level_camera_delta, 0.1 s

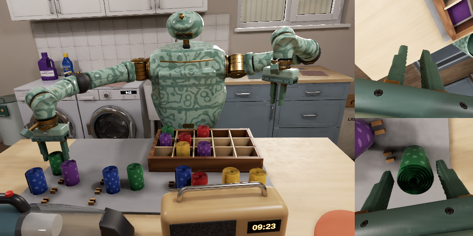R -448 431 755, 0 100 0, -100 0 7, 64. L 351 291 856, -1 100 0, -66 0 75, 20. Base. Camera 504, -2 37 93, 100 4 0

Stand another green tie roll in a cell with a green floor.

R500500501500499500480 L500500500 B500500500
